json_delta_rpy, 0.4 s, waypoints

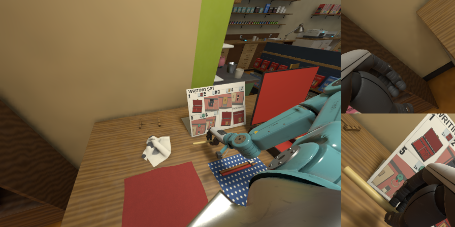R 327 -448 876, 25 -10 -96, 90 -36 27, 8, tips 15 35 123, 21 58 125, 4 58 125. L 415 360 1005, 1 0 -100, -99 13 -1, 23, tips 15 -28 124, 21 -66 125, 4 -66 125. Base. Head -36 39. Camera 137 -50 1376, 63 -45 -63, -58 -81 0

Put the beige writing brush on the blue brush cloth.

{"right": {"position": {"x": -133.5, "y": -38.7, "z": -21.5}, "rotation": {"roll": -1.0, "pitch": -1.7, "yaw": 2.7}, "grip": 0.00, "thumb": {"thumb_x": 1.1, "thumb_y": 9.4, "thumb_z": -3.0}, "index": {"index_x": 0.5, "index_y": -5.8, "index_z": -2.1}, "middle": {"middle_x": 0.3, "middle_y": -3.2, "middle_z": -1.4}}, "left": {"thumb": {"thumb_x": -0.2, "thumb_y": 0.0, "thumb_z": 0.2}, "index": {"index_x": 0.0, "index_y": -0.1, "index_z": 0.0}, "middle": {"middle_x": -0.8, "middle_y": -0.1, "middle_z": -0.7}}, "base": {"forward": -0.1, "left": -0.2, "turn_left": 0.0}, "head": {"pan": 0.1, "tilt": 0.0}}
